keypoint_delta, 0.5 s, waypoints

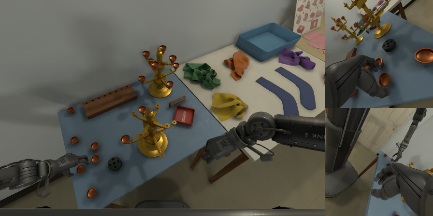R 181 546 168, 0 100 0, -97 0 -26, 20, tips 13 23 105, 20 56 105, 5 56 106, -8 34 55, -18 33 50. L -359 684 168, 0 100 0, -69 0 -72, 54, tips 13 -6 105, 20 -72 105, 6 -73 105, -8 -34 55, -18 -33 50. Base. Head 0 54. Camera 728, 0 81 58, 100 0 0

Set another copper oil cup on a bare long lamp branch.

R500500500505500501496500499t500500500i500500500m500500500r500500500l500500500 L500521501502501501496501495t500500500i500500500m500500500r500500499l500500499 B500500500 E501500
